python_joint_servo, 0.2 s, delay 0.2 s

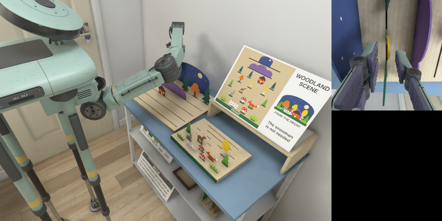R joints 29 112 -88 77 -69 97 -45, 789 119 139, 0 0 -100, -100 -8 0, 24. Torso joints 576. Base. Camera 2 -839 824, 46 62 -63, 81 -59 1
arm.servo_j([0.507, 1.954, -1.533, 1.349, -1.203, 1.690, -0.781])
arm.gripper.move(0.024)
torso.move(0.576)
base.move(0.000, 0.000, 0.000)

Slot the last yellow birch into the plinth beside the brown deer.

arm.servo_j([0.526, 1.915, -1.584, 1.413, -1.228, 1.606, -0.768])
